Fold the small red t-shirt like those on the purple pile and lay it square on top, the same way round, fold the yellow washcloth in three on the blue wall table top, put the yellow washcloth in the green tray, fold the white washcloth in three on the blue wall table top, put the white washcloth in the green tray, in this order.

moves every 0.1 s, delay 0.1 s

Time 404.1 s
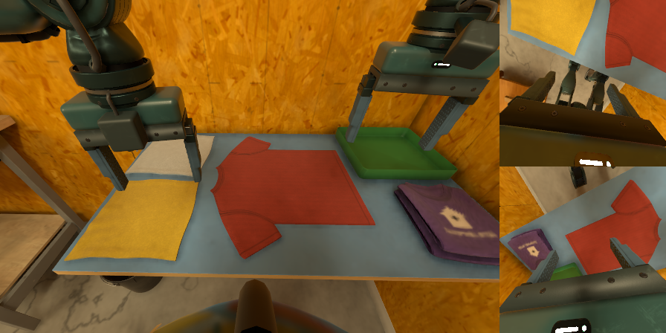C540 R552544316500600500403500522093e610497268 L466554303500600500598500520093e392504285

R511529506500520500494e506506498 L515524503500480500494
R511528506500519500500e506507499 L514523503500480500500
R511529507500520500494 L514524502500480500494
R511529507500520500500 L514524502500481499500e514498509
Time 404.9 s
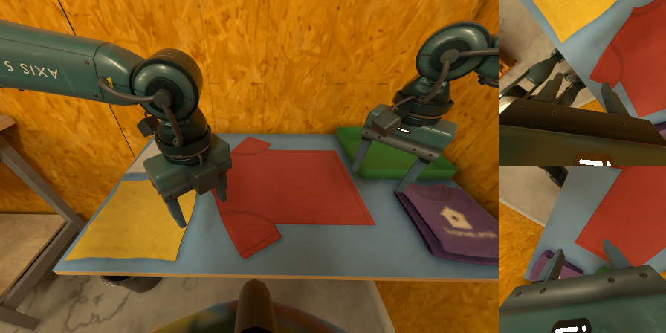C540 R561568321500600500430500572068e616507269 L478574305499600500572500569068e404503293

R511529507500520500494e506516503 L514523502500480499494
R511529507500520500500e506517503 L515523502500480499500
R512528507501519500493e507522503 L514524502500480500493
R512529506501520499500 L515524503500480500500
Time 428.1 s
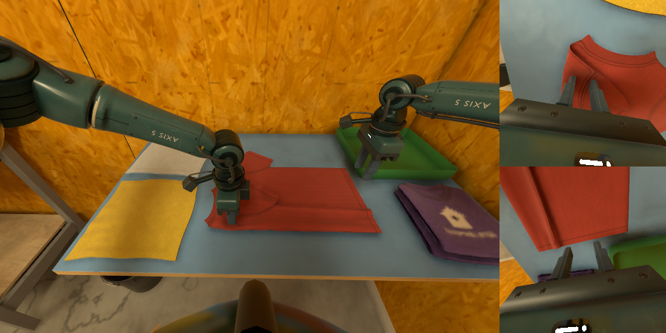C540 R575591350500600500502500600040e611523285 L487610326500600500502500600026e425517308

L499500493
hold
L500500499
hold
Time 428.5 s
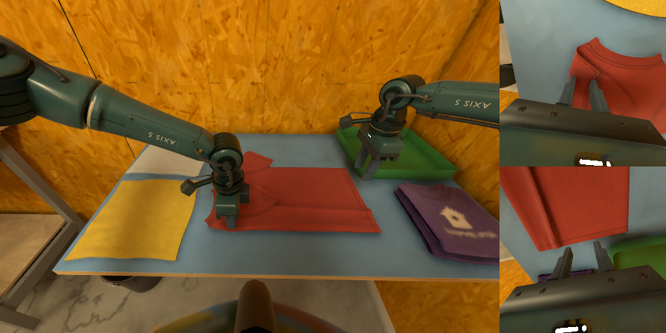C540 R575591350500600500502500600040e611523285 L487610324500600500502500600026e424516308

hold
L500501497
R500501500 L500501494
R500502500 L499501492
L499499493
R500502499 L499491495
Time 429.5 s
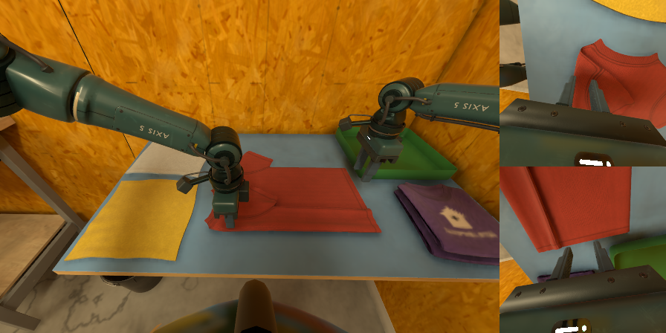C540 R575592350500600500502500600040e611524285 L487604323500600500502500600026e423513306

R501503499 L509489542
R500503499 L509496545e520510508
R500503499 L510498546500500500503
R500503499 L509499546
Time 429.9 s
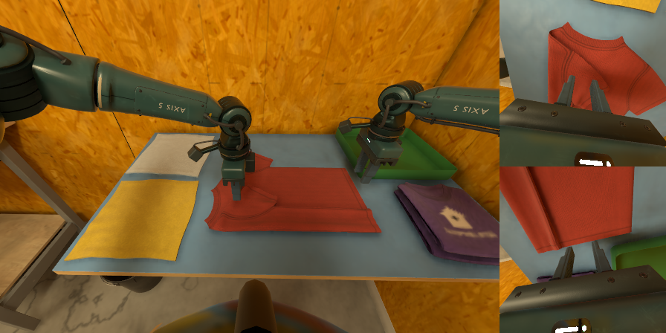C540 R575593349500600500502500600034e612524285 L491598339500600500502500600029e428515308

R500503499 L508499546
R500503499 L508499546
R500502499 L508499545
R500502500 L507500537
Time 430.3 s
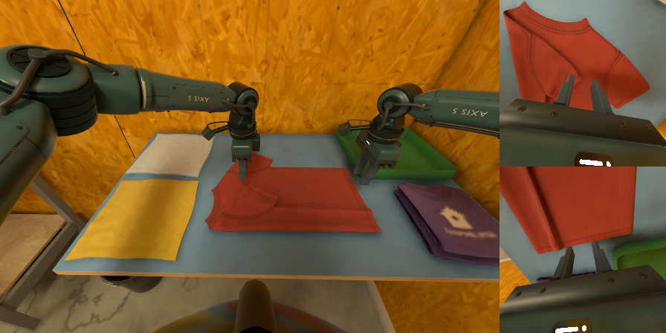C540 R575595349500600500502500600034e612525285 L494597359500600499502501600032e439523312

L505500527
R500501500 L503500515
hold
hold
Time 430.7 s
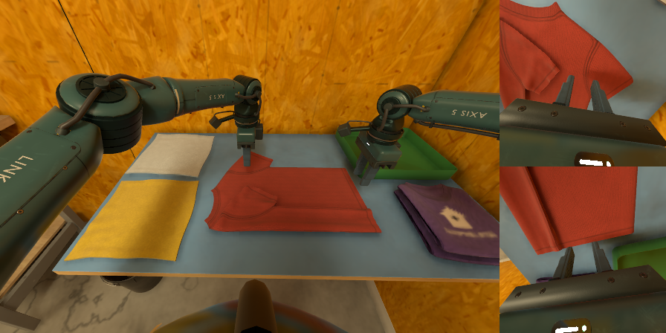C540 R575595349500600500502500600034e612525285 L496597370500600499502501600032e450530313

hold
hold
B509500500
B524500500
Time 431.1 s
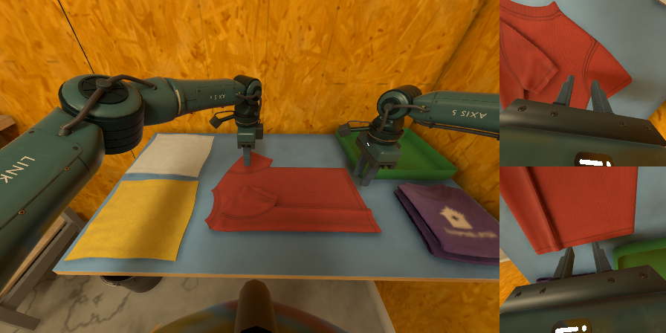C540 R575595349500600500502500600034e612525285 L496597370500600500502500600032e450530313

B541500500
B550500500
B552500500
B544500500
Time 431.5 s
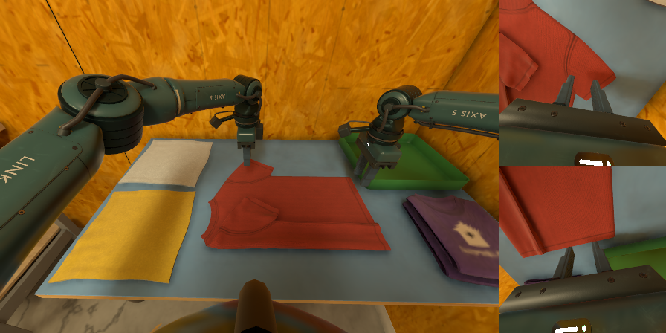C540 R575595349500600500502500600034e612525285 L496597370500600500502500600032e450530313

B529500500
B512500500
hold
hold
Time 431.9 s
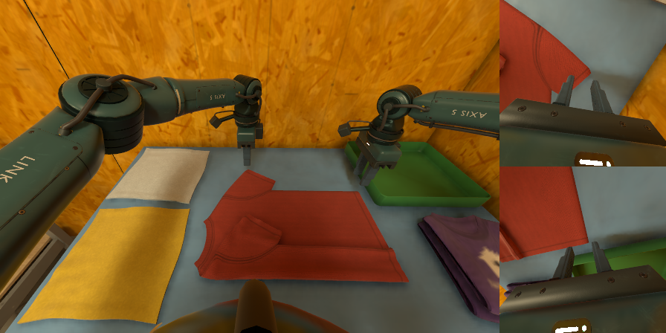C540 R575595349500600500502500600034e612525284 L496598370500600499502501600032e450530312

hold
hold
hold
R500501500 L500501500
R500508499 L500507500
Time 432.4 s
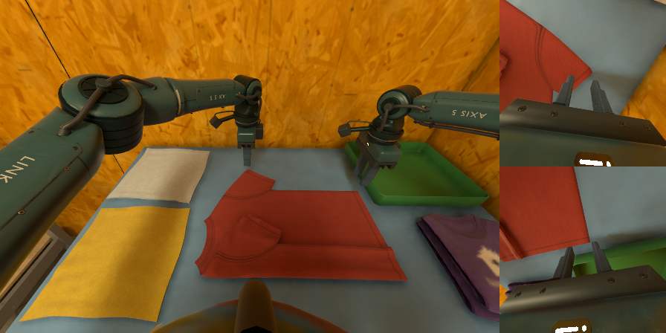C540 R575595349500600500502500600034e612525285 L496597370500600500502500600032e450530313

R500516498 L500514500
R500522496 L501520500
R500524496 L501522500
R500524496 L501522500
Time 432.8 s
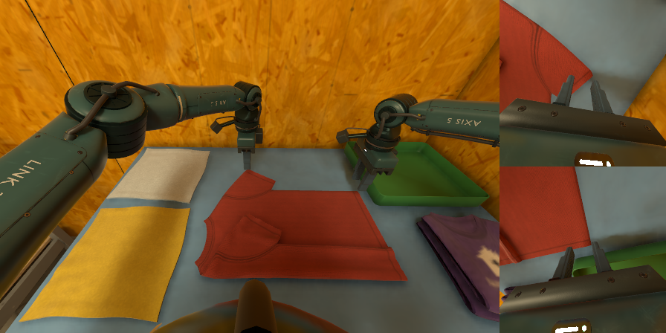C540 R575601348500600500502500600034e612527285 L497602370500600500502500600032e450532313

R500521498 L500518501
R500516499 L500515501
R500511500 L500510500
R500507500 L500506500
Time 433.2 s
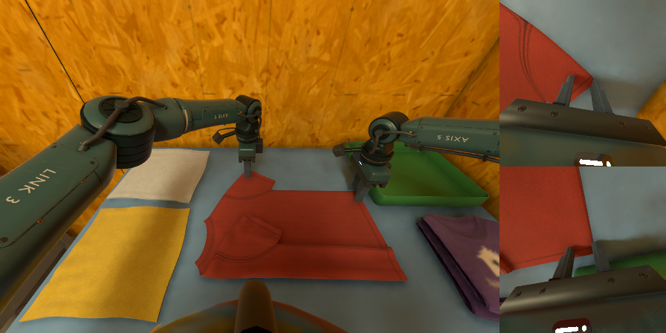C540 R575609347500600500502500600034e612531286 L497610370500600500502500600032e451537313

R500504500 L500503500
R500502500 L500502500
hold
hold
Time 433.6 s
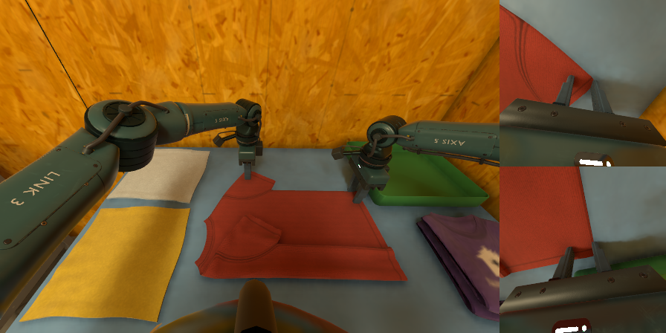C540 R575611347500600500502500600034e612532286 L497612370500600500502500600032e452538313

L500502500
R500502500500500500493 L500502500500500500495
R500502499 L500502499
R500502498500500500490 L500502498500500500494
R500502497 L500502497
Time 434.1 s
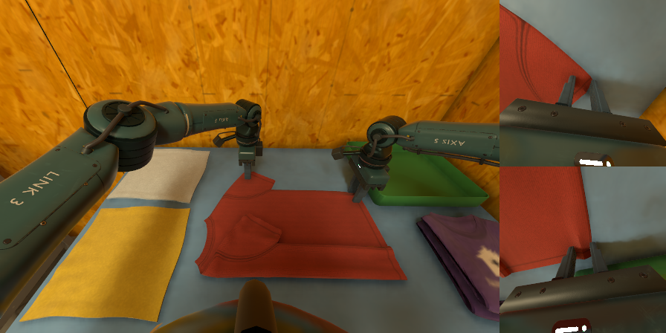C540 R575611347500600500502500600023e612532286 L497612370500600500502500600023e451538313

R500502497500500500495 L499502497500500500493
R500502496 L499502496
R501502496500500500493 L499503497500500501493
R501502495500500500493 L500503496500500501493
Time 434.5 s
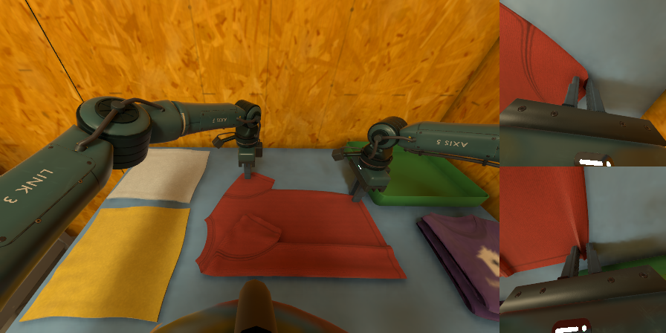C540 R575611346500600500502500600011e613532285 L497612369500600500502500600011e450537313

R501502496500500500495 L500502495
R500502496 L500502495499500500495
R500502496
L500503498
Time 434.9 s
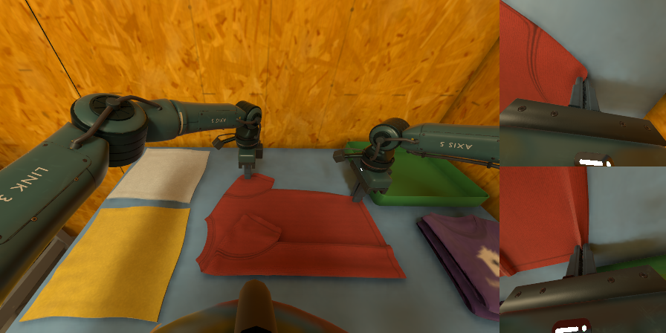C540 R575611344500600500502500600004e614532284 L497612367500600500502500600003e448536313

hold
hold
hold
R501500499500500500500 L500498499500500500500
R501499499 L500494498
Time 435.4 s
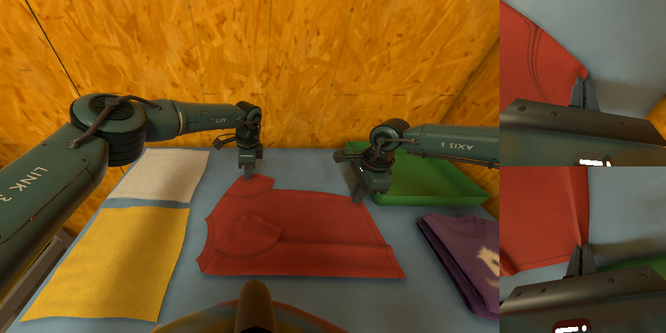C540 R575611344500600500502500600004e614532284 L497612367500600500502500600003e448536313

R500496499 L500487497
R500493499501500500500 L500481495501500500500
R500491498502500500500 L500477493502500500500
R500491497503500500500 L499475491502500500500
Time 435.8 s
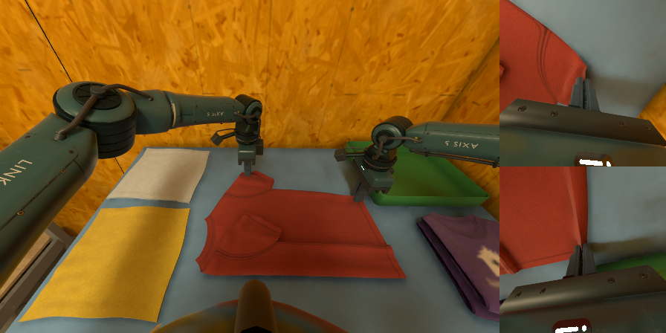C540 R575609343500600501502499600004e615531283 L497606365500600501502499600003e446532313

R500491497505500500500 L499474487503500500500
R500492496507500500500e508494488 L499475484504500500500
R500493495508500500500 L500477481505500500500
R500494494509500499500 L500479479505500500500e486473492
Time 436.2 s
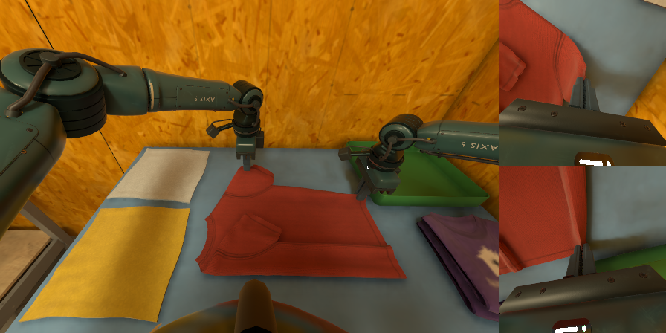C540 R575605342500600509502491600004e617529279 L496596360500600507502493600003e440523312

R500494494509500499500 L500482478506500500500
R500494494509500500500 L499485477506499500500
R500495494509500500500 L499487475507500500500
R500495494510500500500 L499488474507500500500
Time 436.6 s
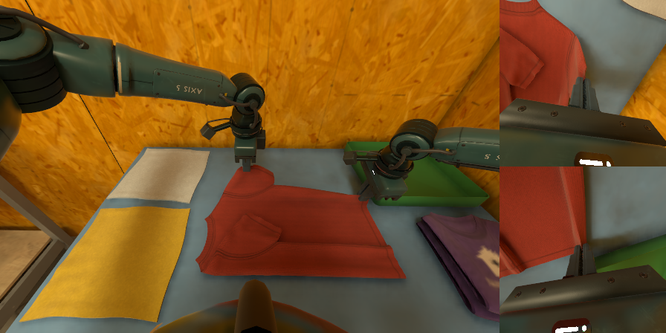C540 R575603339501598522502478598003e622529273 L496589351500599516502484599003e434512308

R499496494510500500500 L500491472507500500500
R500497494510500500500 L500495473507500500500
R500498494511500500500 L499499472508500500500
R500499493511500500500 L499502472508500500500e501482490
